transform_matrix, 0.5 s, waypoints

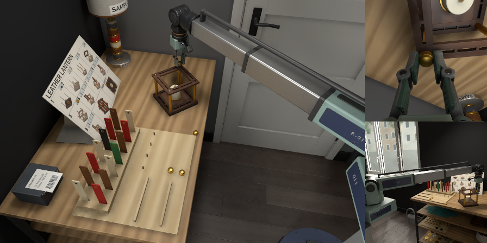R 809 -592 167, 0 0 -100, 78 63 0, 22. Base. Camera 604 458 917, 12 -66 -74, -98 -19 1
matrix: -0.632 0.775 0.000 0.809 0.775 0.632 0.000 -0.592 0.000 0.000 -1.000 0.167; gripper: 0.022
base: 0.000 0.000 0.000

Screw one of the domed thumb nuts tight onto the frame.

matrix: -0.072 0.997 0.000 0.809 0.997 0.072 -0.001 -0.591 -0.001 0.000 -1.000 0.159; gripper: 0.012
